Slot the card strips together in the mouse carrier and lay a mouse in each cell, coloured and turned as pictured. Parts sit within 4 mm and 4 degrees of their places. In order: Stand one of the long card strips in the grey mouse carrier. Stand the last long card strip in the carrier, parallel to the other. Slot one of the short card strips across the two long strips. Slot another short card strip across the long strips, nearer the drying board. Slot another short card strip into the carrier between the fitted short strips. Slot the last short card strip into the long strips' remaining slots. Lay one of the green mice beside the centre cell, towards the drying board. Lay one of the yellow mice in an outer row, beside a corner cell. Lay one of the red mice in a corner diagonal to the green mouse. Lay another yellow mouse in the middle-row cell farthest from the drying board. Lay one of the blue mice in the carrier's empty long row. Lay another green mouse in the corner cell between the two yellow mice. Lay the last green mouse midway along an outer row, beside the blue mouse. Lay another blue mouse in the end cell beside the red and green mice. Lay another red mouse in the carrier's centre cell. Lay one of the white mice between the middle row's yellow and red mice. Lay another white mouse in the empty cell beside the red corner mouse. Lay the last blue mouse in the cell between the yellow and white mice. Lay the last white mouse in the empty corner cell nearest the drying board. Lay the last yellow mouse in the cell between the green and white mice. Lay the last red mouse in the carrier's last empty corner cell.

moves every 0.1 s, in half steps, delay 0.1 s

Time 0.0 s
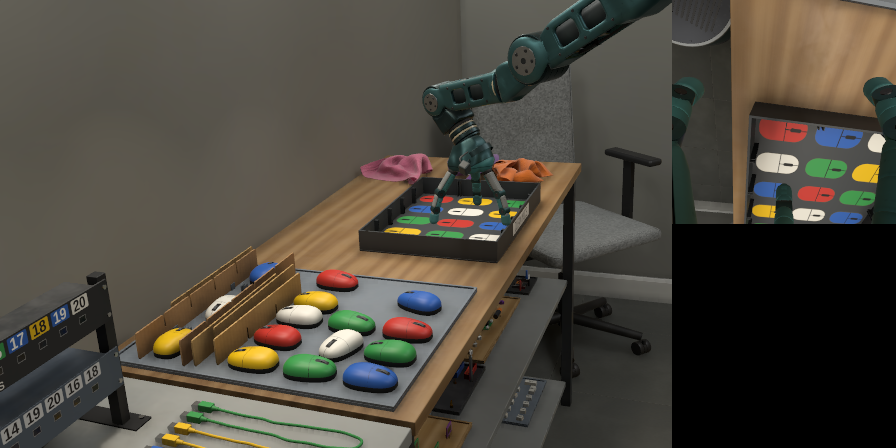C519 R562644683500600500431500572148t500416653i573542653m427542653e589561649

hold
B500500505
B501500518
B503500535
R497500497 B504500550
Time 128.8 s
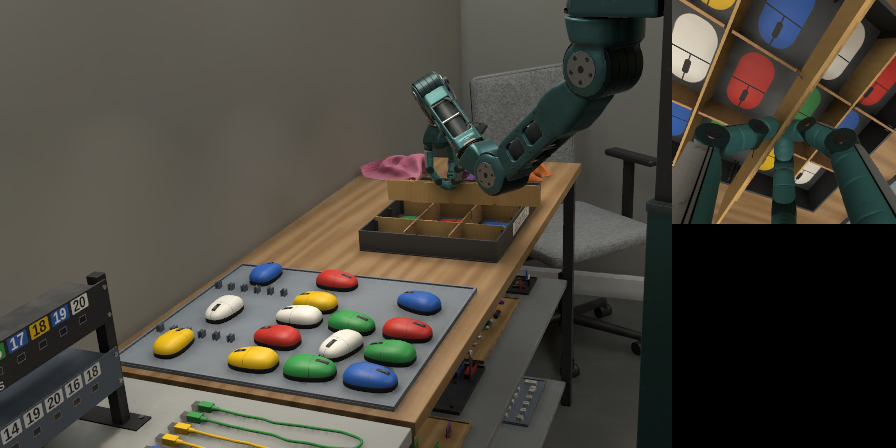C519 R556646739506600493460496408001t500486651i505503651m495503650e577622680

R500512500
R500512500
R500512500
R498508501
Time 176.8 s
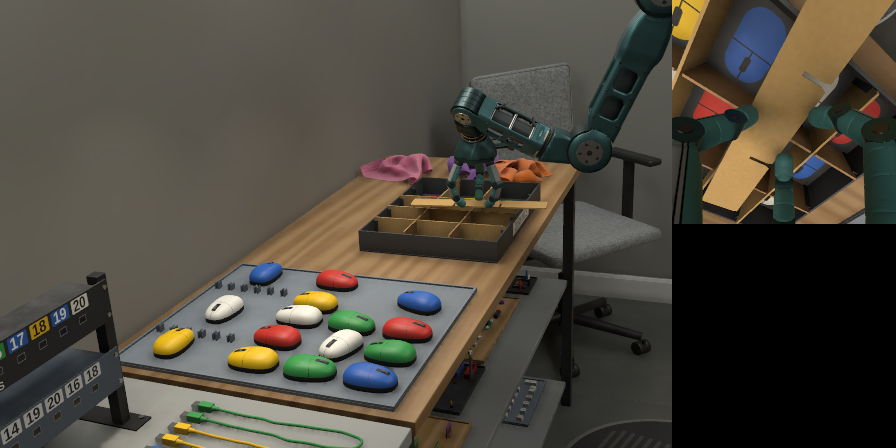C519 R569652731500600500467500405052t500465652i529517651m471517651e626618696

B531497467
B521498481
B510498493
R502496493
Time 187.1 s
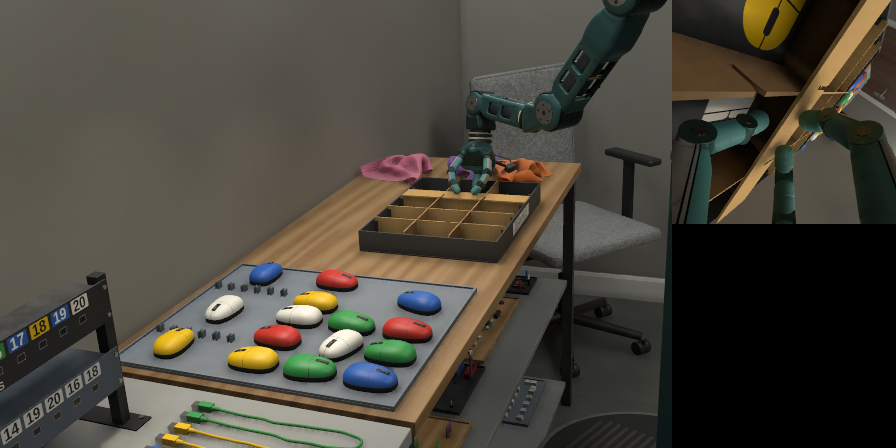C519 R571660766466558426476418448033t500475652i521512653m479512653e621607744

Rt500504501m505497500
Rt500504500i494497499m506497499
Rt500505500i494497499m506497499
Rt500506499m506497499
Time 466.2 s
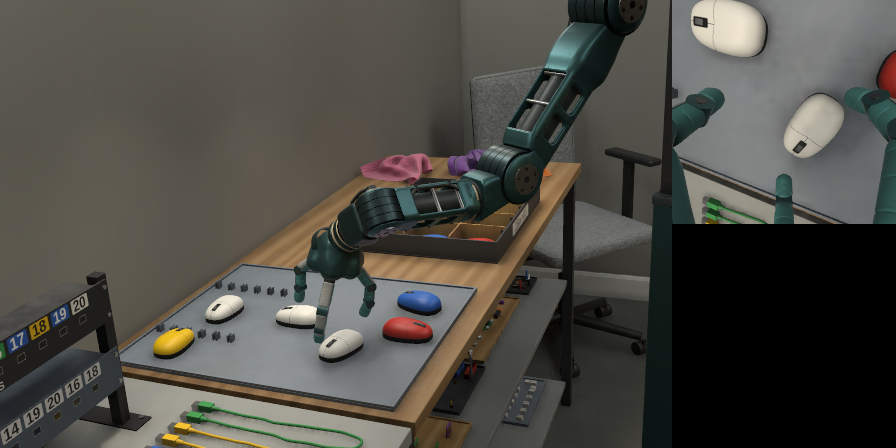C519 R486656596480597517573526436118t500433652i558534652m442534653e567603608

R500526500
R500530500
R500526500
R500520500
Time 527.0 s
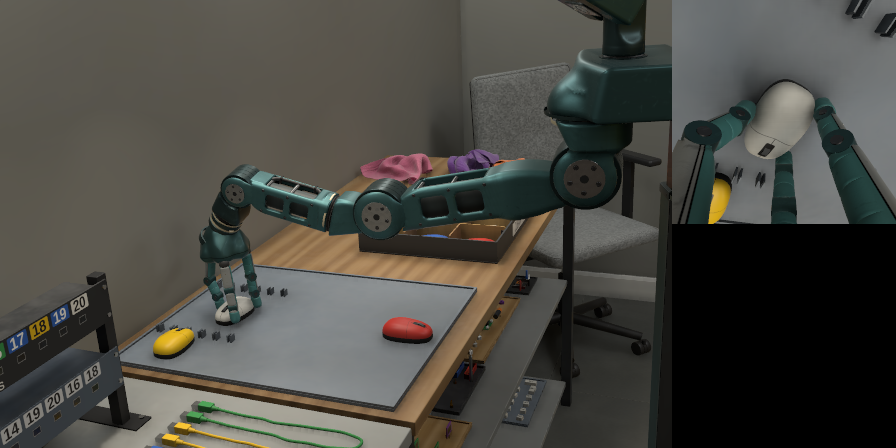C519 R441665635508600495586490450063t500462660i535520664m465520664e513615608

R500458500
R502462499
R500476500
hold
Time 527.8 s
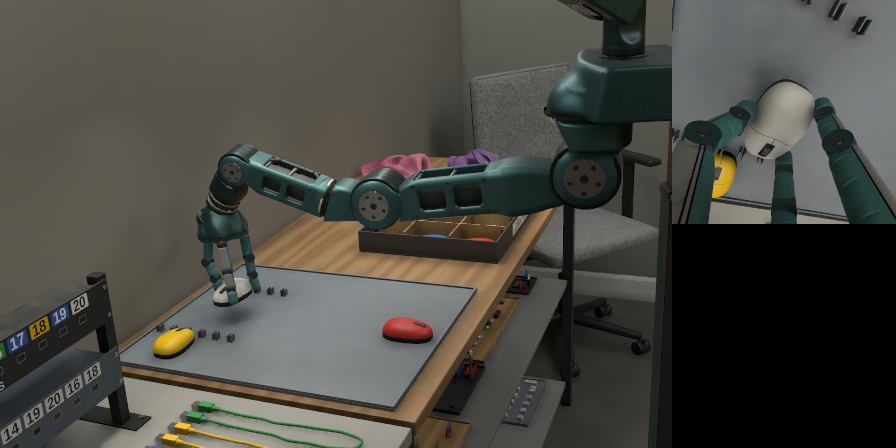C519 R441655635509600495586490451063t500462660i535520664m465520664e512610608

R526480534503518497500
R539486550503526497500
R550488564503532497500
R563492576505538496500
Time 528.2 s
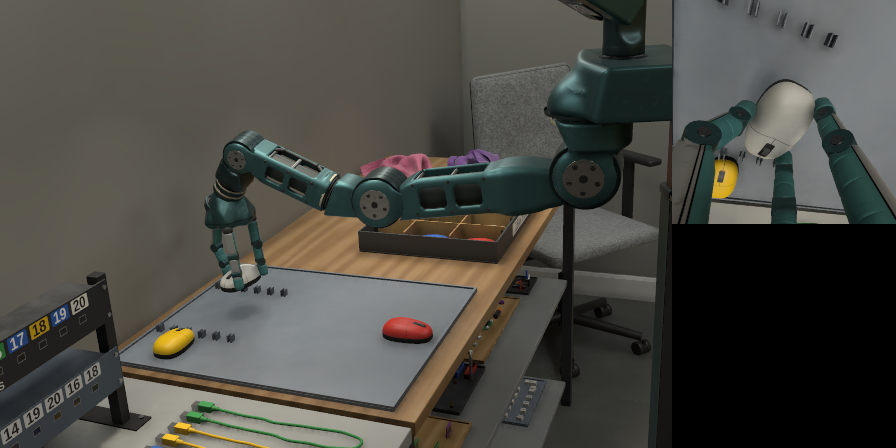C519 R446650642509600496580490441063t500462660i535520664m465520664e513611611

R569492585505542496500
R578496591506546498500
R583498595508548498500
R588502598508550499500
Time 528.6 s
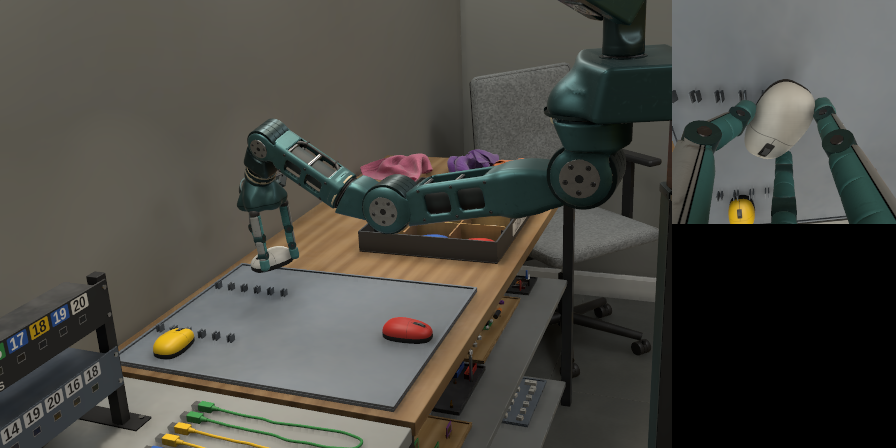C519 R463649662509600497553492416063t500462660i535520664m465520664e520619622

R591500599509550501500
R593502600509550501500
R595502598509550501500
R594504596509550501500
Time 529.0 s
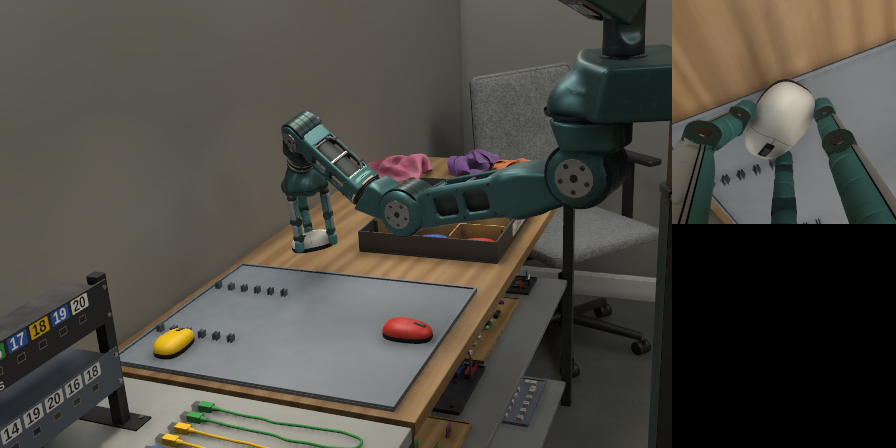C519 R480649681508600499523497403063t500462660i535520664m465520664e527622630

R591502593509548501500
R587502586509544503500
R582504579509540503500
R575504568508534504500
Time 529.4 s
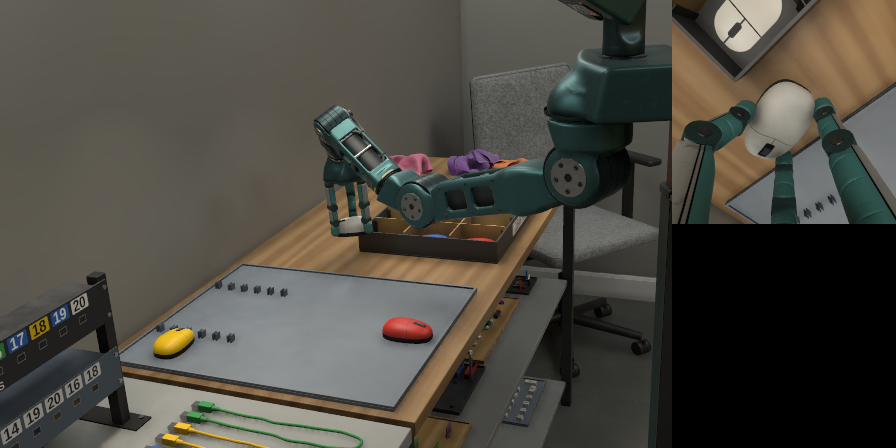C519 R501650702506600503486504401063t500462660i535520664m465520664e536622640

R566502561508530504500
R553502548507524502500
R539502536504518501500
R521500519503510501500
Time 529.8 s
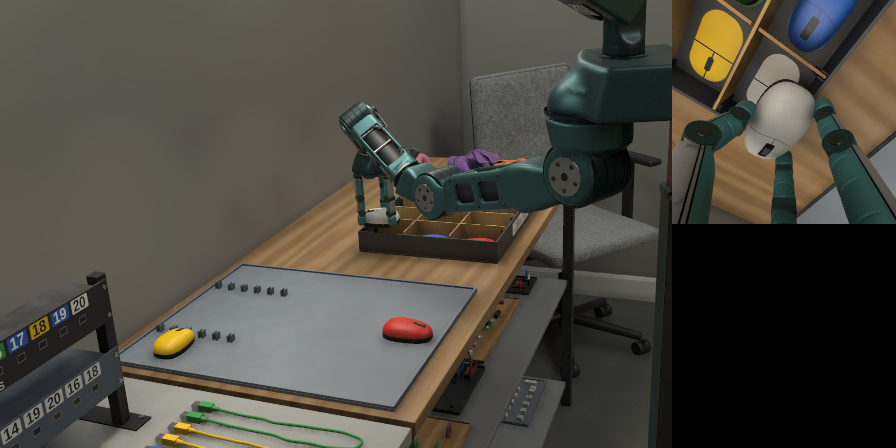C519 R515651715504600507464508407063t500462660i535520664m465520664e543621647

hold
hold
hold
hold
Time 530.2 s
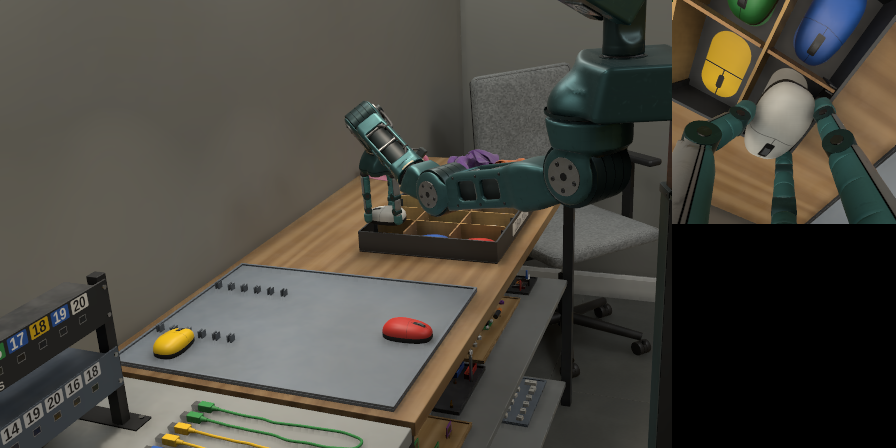C519 R518651718504600508459509409063t500462660i535520664m465520664e544620648

R502506499502498499500
R502514499t500507499m504498500
R499526498500498500500
R500536500
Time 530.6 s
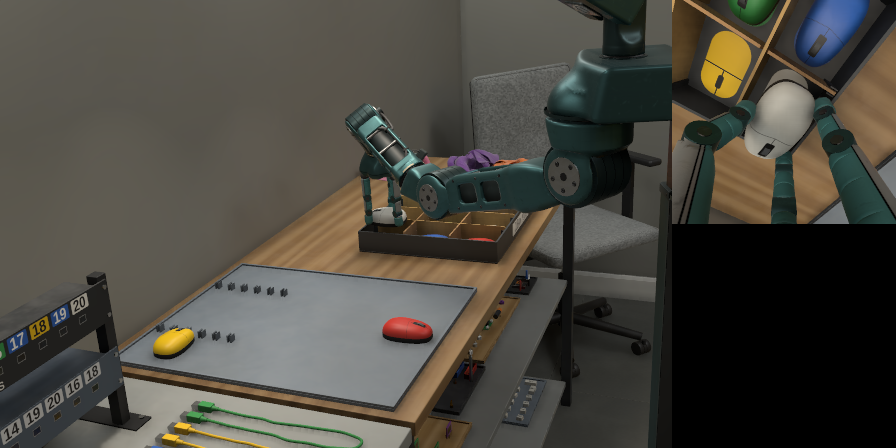C519 R518653718504600508460509409063t500462660i535520664m465520664e544622647

R500542500
R500542500
R500534500
R500524500
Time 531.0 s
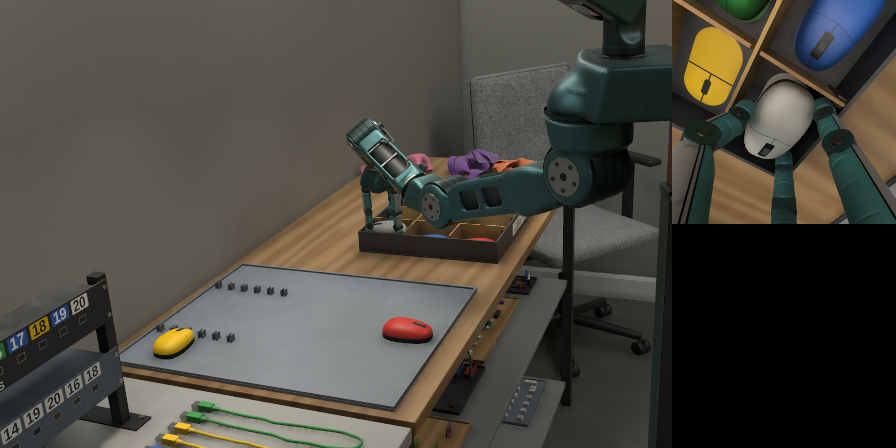C519 R518661718504600508461509408063t500461660i535520664m465520664e545626646

R500516500
R500510500
hold
hold
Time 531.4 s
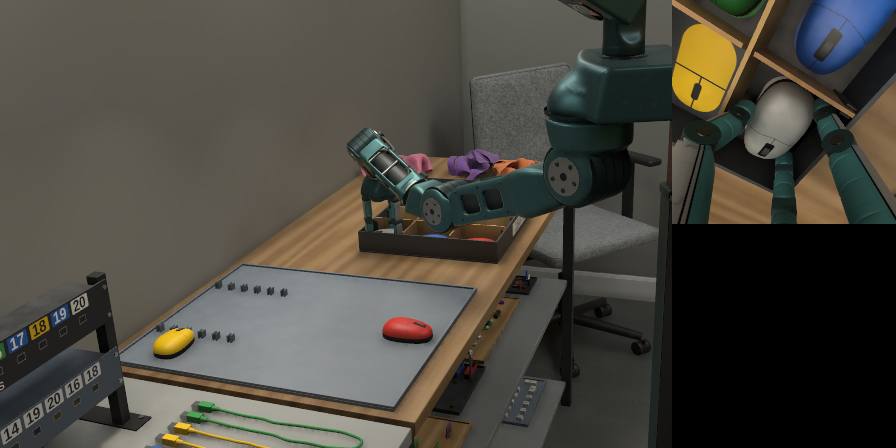C519 R518665718504600508461509408063t500461660i535520664m465520664e546628646

hold
Rt500499500
hold
Rt500499500
Rt500499499
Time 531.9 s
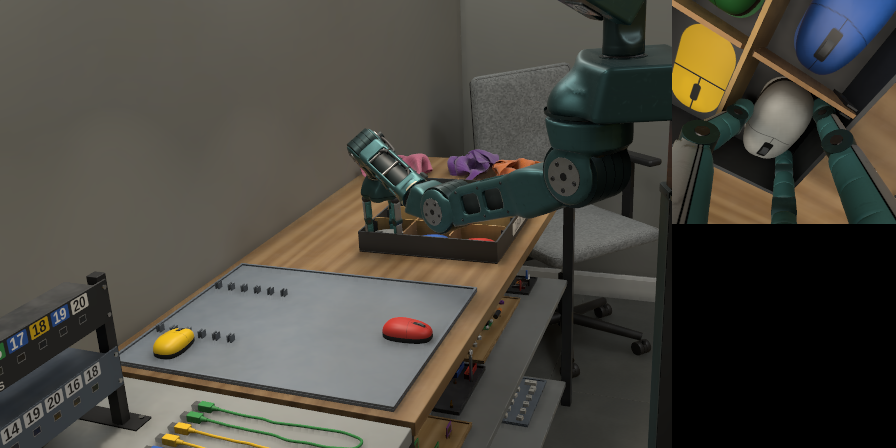C519 R518665718504600508461509408064t500459660i534520664m466520664e546628646

Rt500499499i498499500m502498500
Rt500499499i499499500m502498500
Ri499499500m501499500
hold
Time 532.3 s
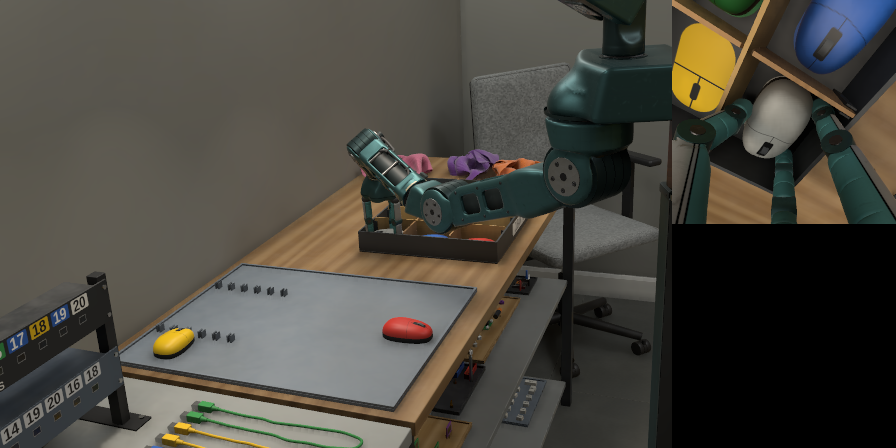C519 R518665718504600508461509409063t500458659i533519664m466519664e546628645

hold
R501498497
hold
R499496498
R499494498
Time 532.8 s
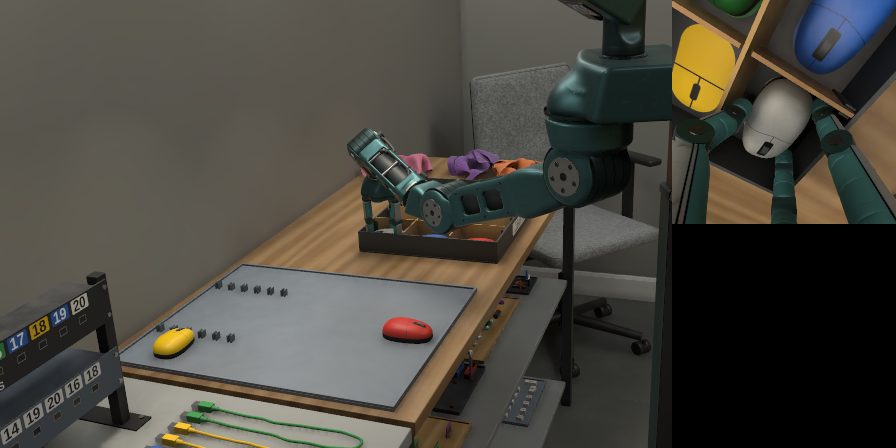C519 R518665718504600508460509409063t500458659i533519664m466519664e546628645

R499490498
R499488498t500499500
R499484498
R500478500
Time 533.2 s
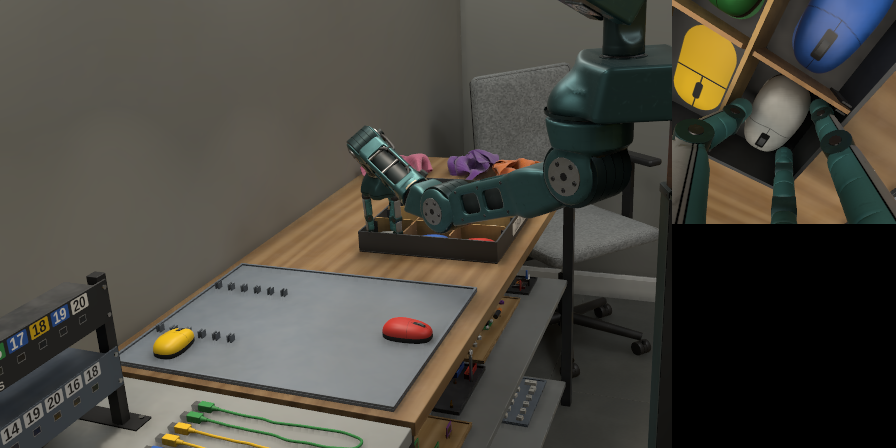C519 R518664717504600508461509409062t500457659i533519664m468519664e546628646

R500470500
R500462500
R500462500
R500468500
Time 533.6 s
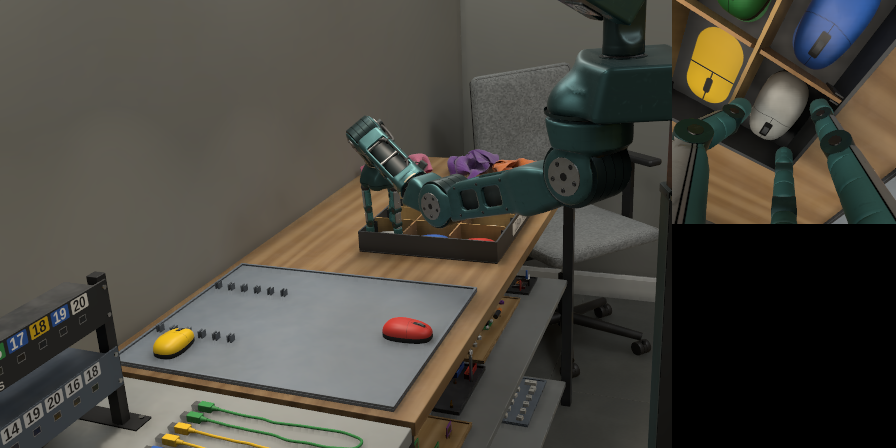C519 R518657717504600508461509408063t500457659i533519664m468519664e545625646

R500482500
hold
hold
hold
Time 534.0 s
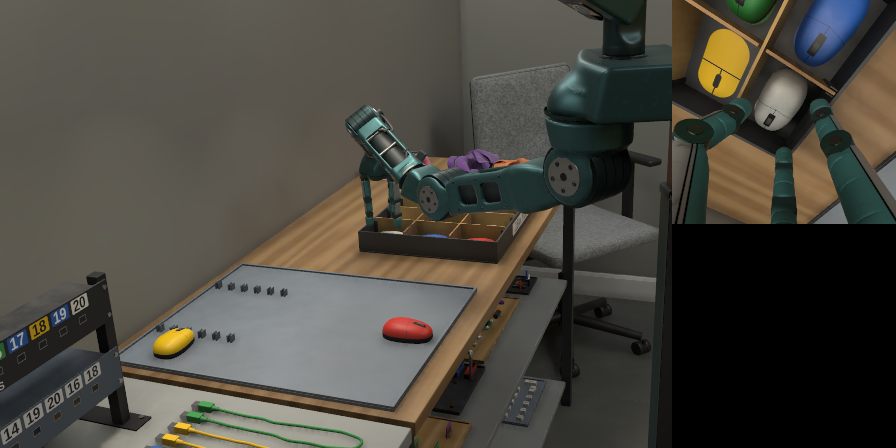C519 R518653717504600508461509408063t500457659i533519664m468519664e544622647

R487496485499496503500t500493496
R472492471499492503500
R457492457498486501500t500493496
R447492448498480501500t500498496
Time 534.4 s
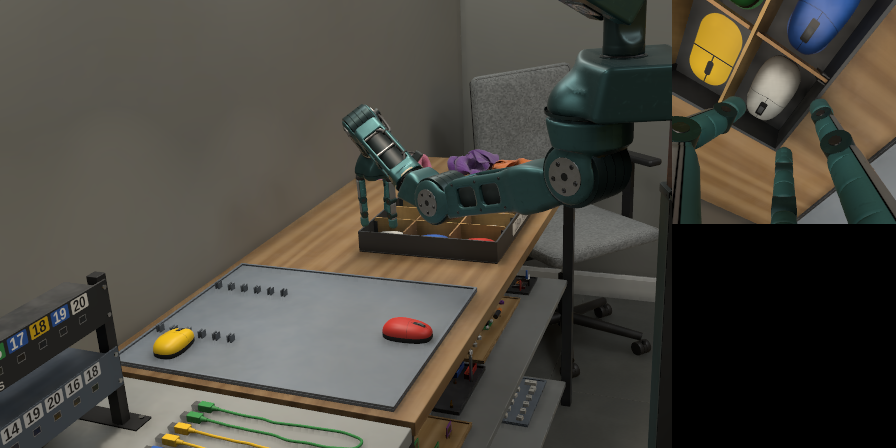C519 R514652713503600508465508407066t500451656i533519664m468519664e543624646

R437492436498476501500
R430492428498474501500
R424492420498470501500
R418492415499466503500
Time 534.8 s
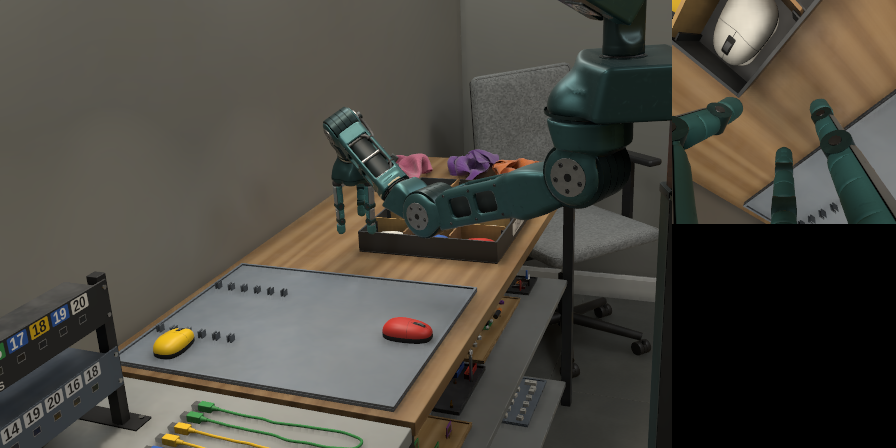C519 R500650699501600507483507402067t500450652i533519664m468519664e537627639

R414492408499464503500
R412494402500462500500
R409494399500460500500
R408494397501460502500
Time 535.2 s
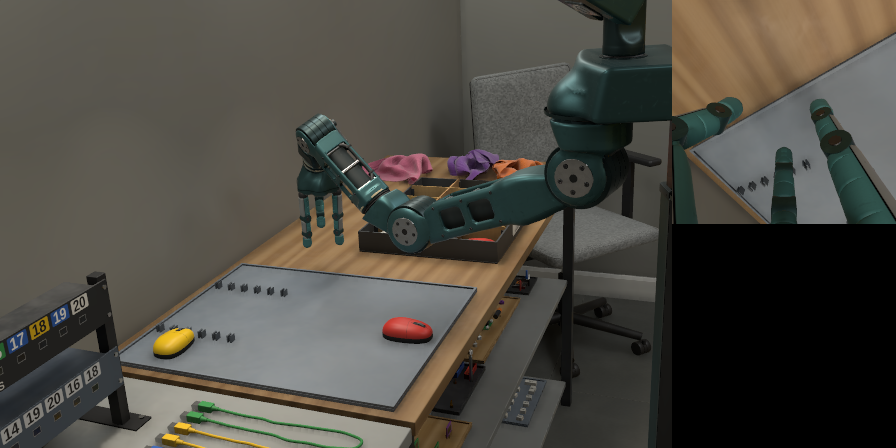C519 R480649679498600507511507401067t500450652i533519664m468519664e529630628

R407494395501458502500
R407496394501456502500
R409498393501458502500
R411498394503458501500
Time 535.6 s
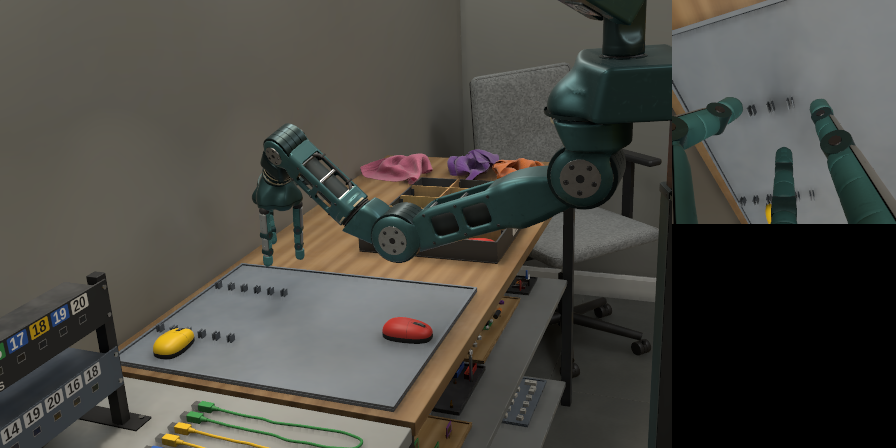C519 R457648652495600507545508411067t500450652i533519664m468519664e519628612

R414498395503458501500
R417500399503458501500
R422502401503458501500
R427504406503460503500
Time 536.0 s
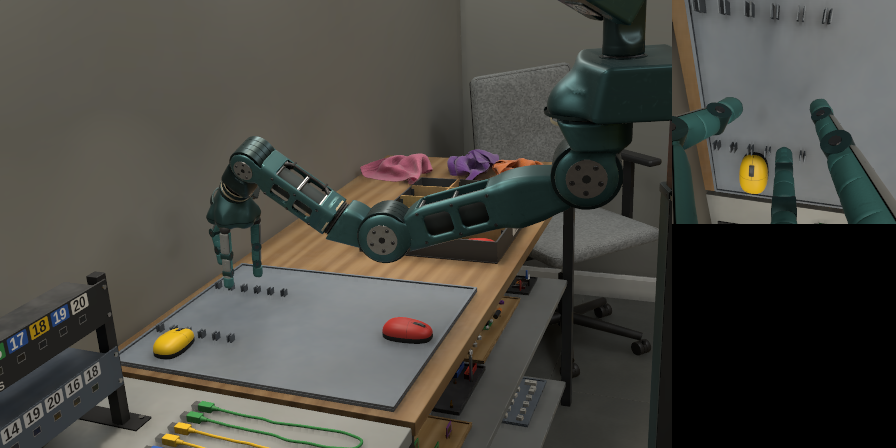C519 R441648633494600507568510427067t500450652i533519664m468519664e514623603

R432506413502464506500
R439508421502468506500
R448512429504472505500
R455516439502474506500
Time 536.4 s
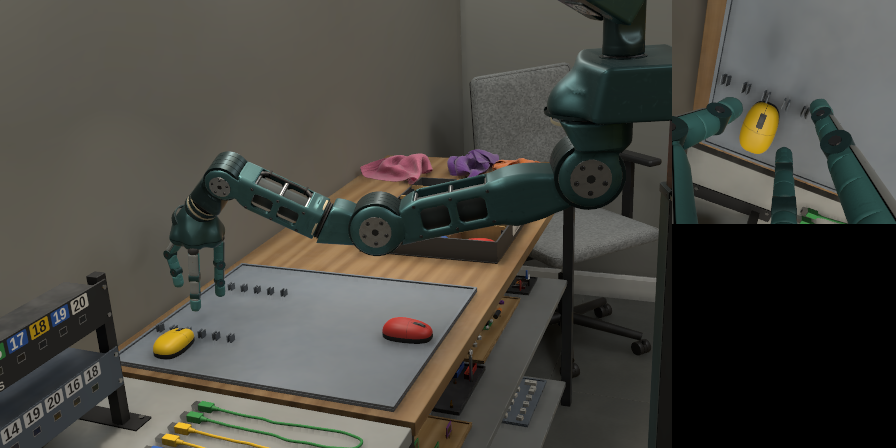C519 R425650612489599507586513450067t500450652i533519664m468519664e509615591

R465520450502478506500
R474522464501484504500
R486528482
R494528496
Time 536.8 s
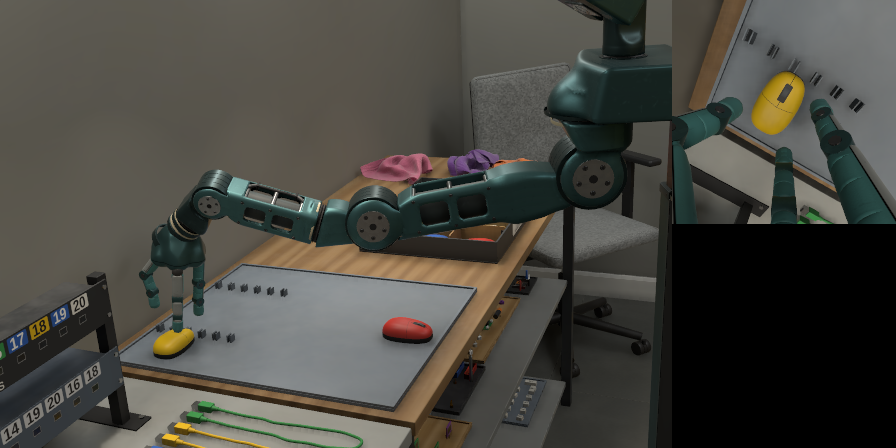C519 R419655604486599507591516461067t500450652i533519664m468519664e508611588

R500520500
R500506500
R500500500
hold
hold
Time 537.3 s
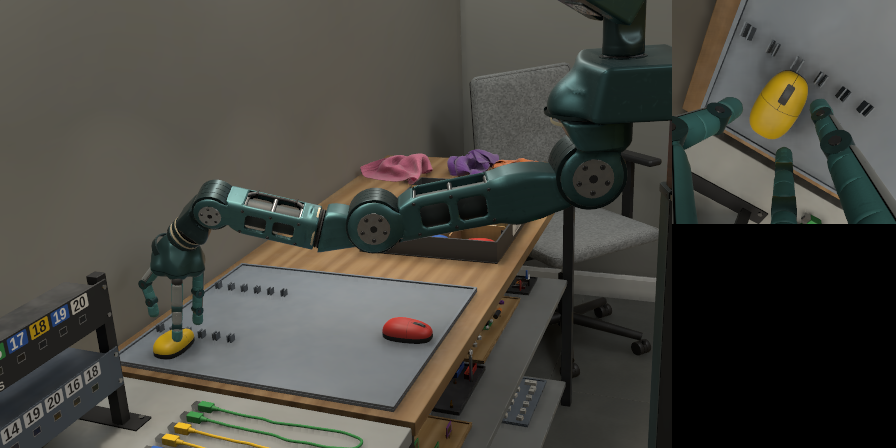C519 R419657604486599507591516461067t500450652i533519664m468519664e508613588

R501508502501498502500
R501518502
R501528502
R500530500
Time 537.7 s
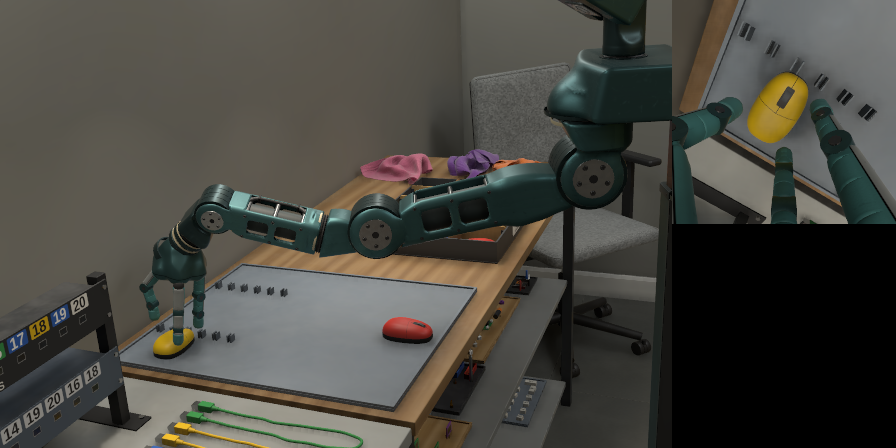C519 R419660604485599507591517462067t500450652i533519664m468519664e509615588

R502528499
R502520499
R509510495499500496500
R517502493498500492500
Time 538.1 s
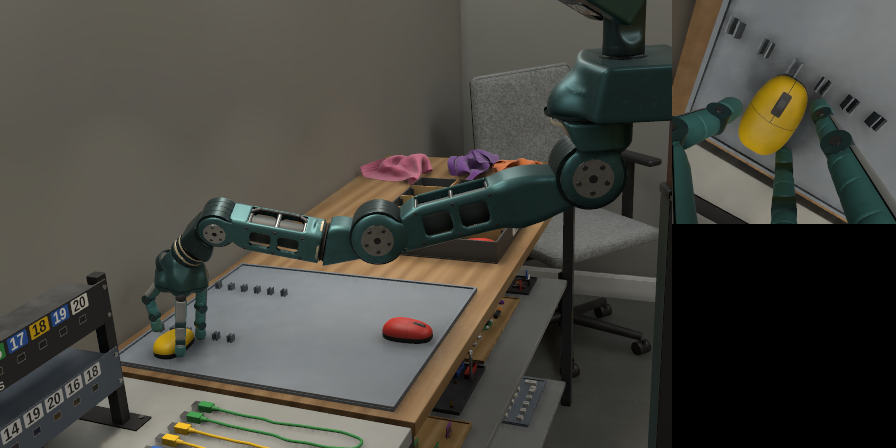C519 R420665604485599507591516462067t500450652i533519664m468519664e510618588

R522498491496500493500
R524496490495500491500
R522496491497500490500
R522496489497500490500t500502501
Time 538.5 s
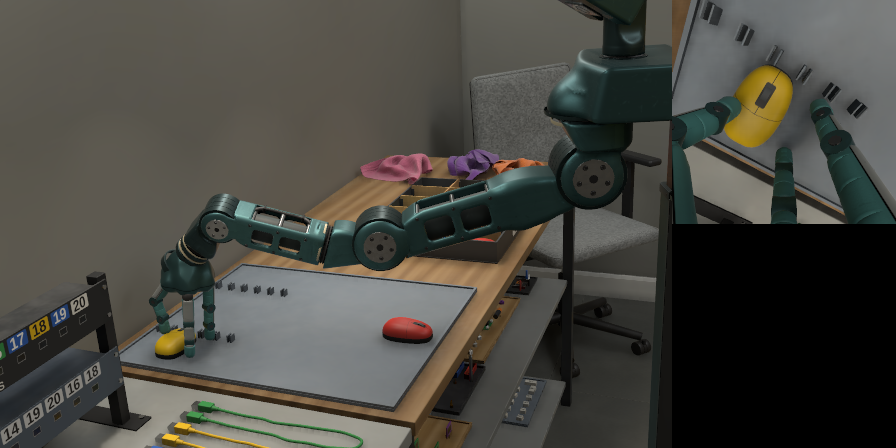C519 R424664602491600504592510461068t500449652i533519664m468519664e510621588

R522498489494500489500t500504501
R524498488494500489500t500506501
R524500490496500489500t500508500
R524500490496500489500t500508499
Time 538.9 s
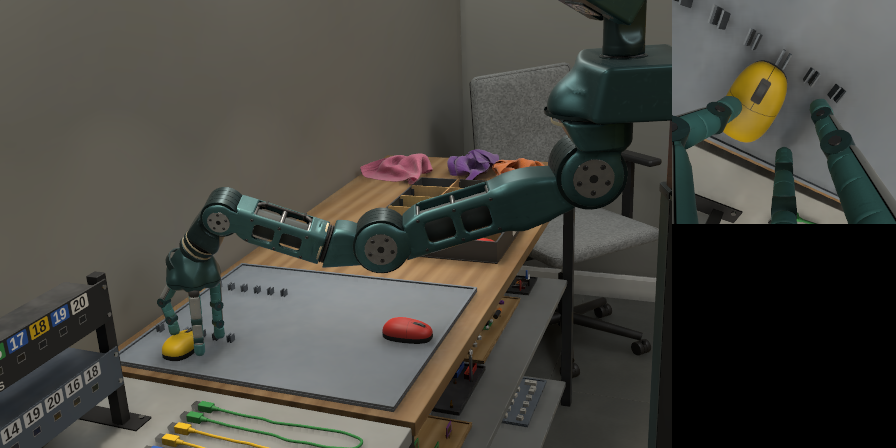C519 R430663599498600501592502461067t500450653i533519664m468519664e511622587

R524500490494500489500t500508499
R524500490494500489500t500506498
R524500490496500489500t500502498
R522500491496500489500t500498499
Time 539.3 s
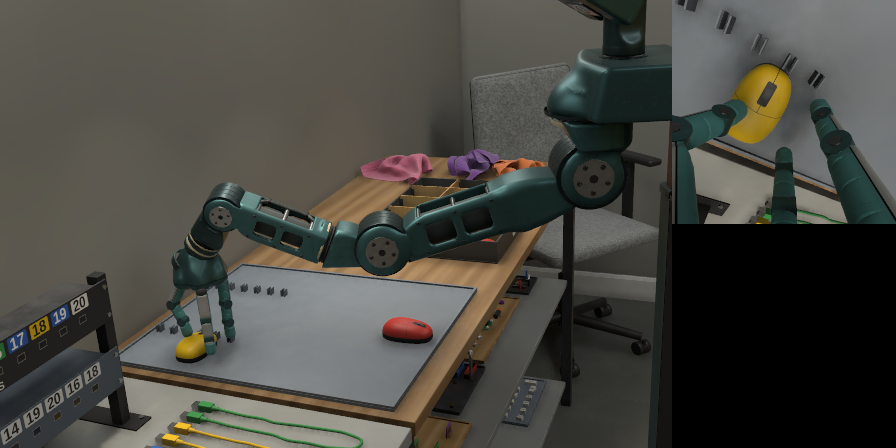C519 R434662597504600498592495461064t500455652i533519664m468519664e511623587

R513500494t500493500
Rt500492501
R502502499t500493502
Rt500496503
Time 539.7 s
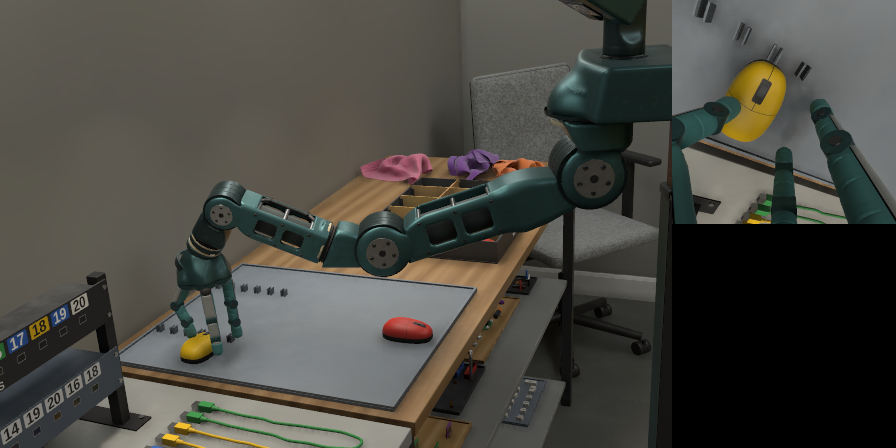C519 R437662596508600496592492461069t500447652i533519664m468519664e511623587

Rt500500503
R496502501t500505502
R489504504499502498500t500508500
R481504506499504498500t500510497
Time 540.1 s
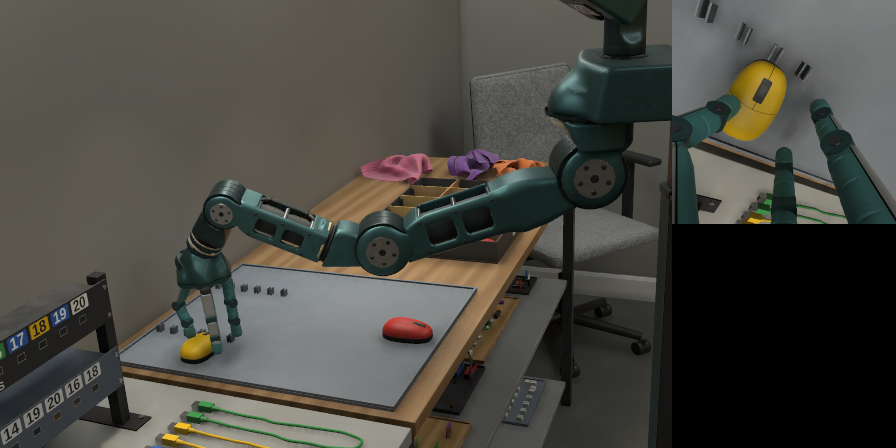C519 R436662596507600497592492461068t500448655i533519664m468519664e511623587

R477506507t500505496
R478510505t500500495
R486512502t500493496
R494514502t500494500
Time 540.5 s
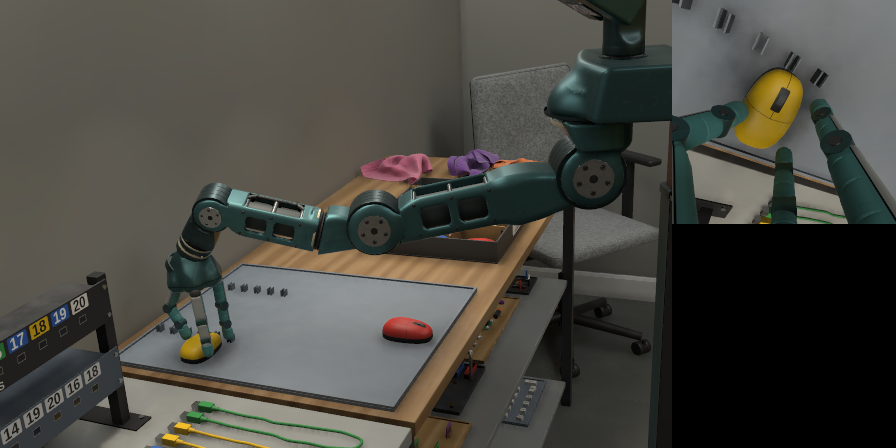C519 R432664597508600496591491459064t500454649i533519664m468519664e508612588

R499512503t500496503
R500510500
Rt500500502
hold
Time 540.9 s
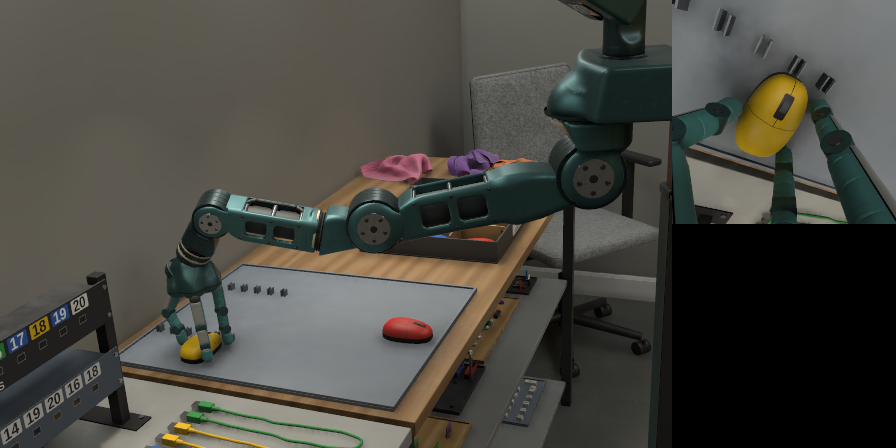C519 R432666598508600496591491459067t500450652i533519664m468519664e508613588

R500500500
hold
Rt500511500
Rt500510503
Rt500507504
Rt500508503
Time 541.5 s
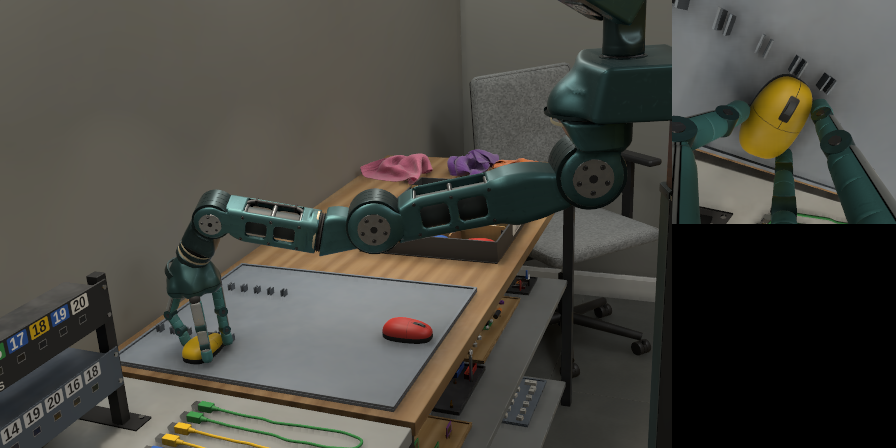C519 R431666598508600496591491459062t500457654i533519664m467519664e508613588

Rt500508503
Rt500508503
Rt500509502
Rt500513500
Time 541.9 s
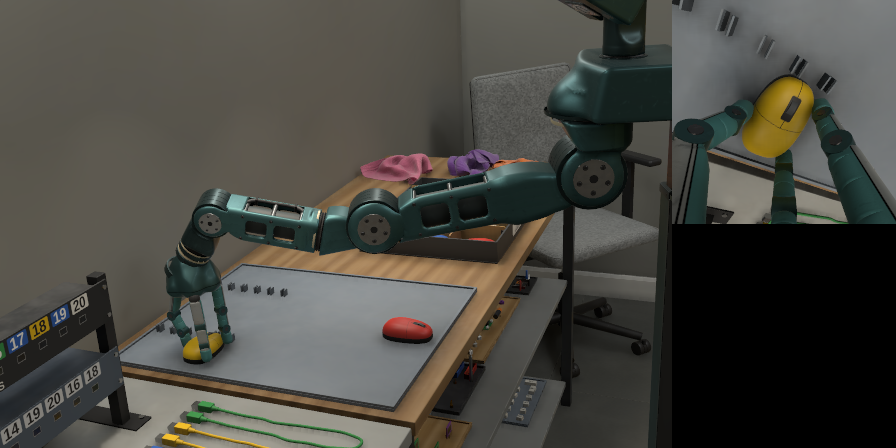C519 R431665598507600496591492459062t500460659i534519664m466519664e508613588

Rt500514499i498499500
Ri497499500m502499500
Ri496498500m504499500
R504506499
hold
R504504499
R504498499t500510499
R504490499
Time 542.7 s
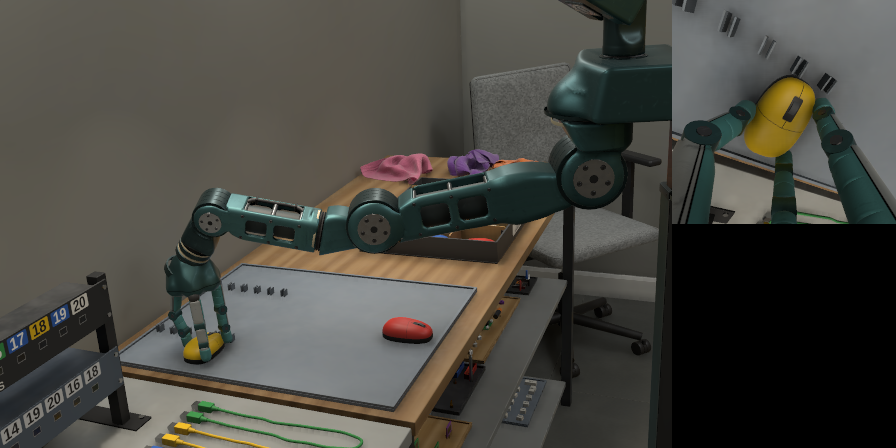C519 R431665598507600496591492459062t500462660i534520664m466520664e508613588

R502474499
R500460500
R500458500
R502462499
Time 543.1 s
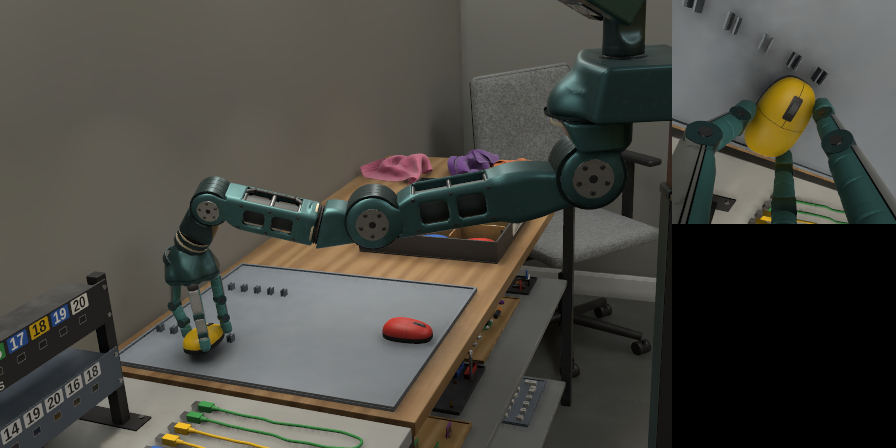C519 R431658598508600496591491460062t500462660i534520664m466520664e508610588

R500476500
hold
hold
R500488500
